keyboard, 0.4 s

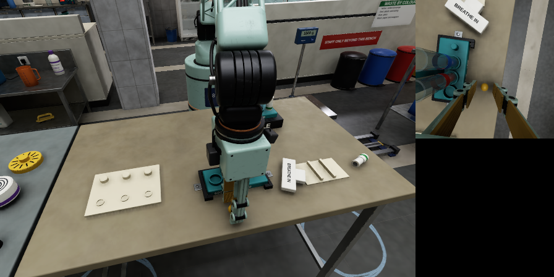R 52 478 334, 0 100 1, 21 1 -98, 52. Base. Camera 1369, -2 61 79, 100 2 0

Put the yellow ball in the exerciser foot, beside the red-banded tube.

> f1 x31
